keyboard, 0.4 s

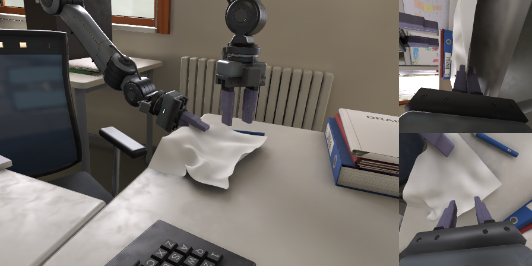R 98 202 629, 3 100 -5, 89 0 45, 42. L 27 270 723, 85 31 -42, -28 95 14, 6. Base. Camera 291, 3 36 93, 100 -7 0

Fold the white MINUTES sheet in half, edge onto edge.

R> a42 r4 w26 e14 x20 L> x6
